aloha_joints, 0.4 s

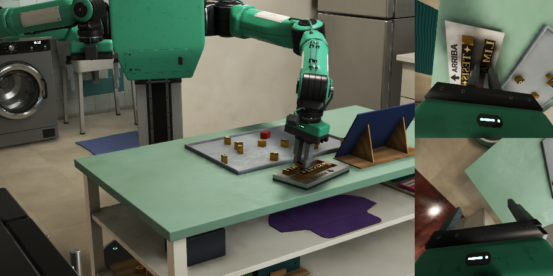R joints 96 43 -83 103 -84 99 -119, 574 -199 1100, 0 0 -100, 0 100 0, 110. L joints 86 32 -100 49 103 -83 143, 750 343 902, -12 -9 -99, -79 -60 15, 20. Torso joints 656. Base. Camera 2295 -88 1450, -95 11 -29, 12 99 -2
[1.494, 0.564, -1.752, 0.860, 1.790, -1.447, 2.491, 0.18, 1.669, 0.752, -1.454, 1.804, -1.460, 1.732, -2.077, 1.00, 0.656, 0.000, 0.000, 0.000]

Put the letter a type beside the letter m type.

[1.525, 0.608, -1.821, 1.006, 1.712, -1.325, 2.605, 0.00, 1.669, 0.751, -1.454, 1.801, -1.460, 1.732, -2.078, 1.00, 0.656, 0.000, 0.000, 0.000]
